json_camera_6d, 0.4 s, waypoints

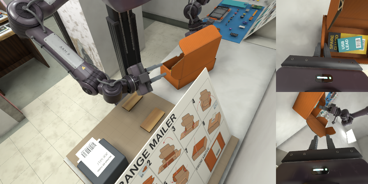R 89 -84 653, 85 -40 34, -39 -91 -8, 28. L 323 -204 869, 34 84 43, -84 47 -26, 9. Base. Camera 627, -11 -63 -77
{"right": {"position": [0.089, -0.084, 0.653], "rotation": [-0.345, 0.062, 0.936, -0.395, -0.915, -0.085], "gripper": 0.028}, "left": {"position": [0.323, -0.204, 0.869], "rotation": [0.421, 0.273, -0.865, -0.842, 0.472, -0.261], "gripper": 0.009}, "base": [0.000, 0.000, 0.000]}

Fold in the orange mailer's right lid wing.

{"right": {"position": [0.108, -0.054, 0.651], "rotation": [-0.330, 0.516, 0.790, -0.386, -0.838, 0.386], "gripper": 0.028}, "left": {"position": [0.323, -0.204, 0.869], "rotation": [0.420, 0.277, -0.864, -0.844, 0.469, -0.260], "gripper": 0.000}, "base": [0.000, 0.000, -0.001]}
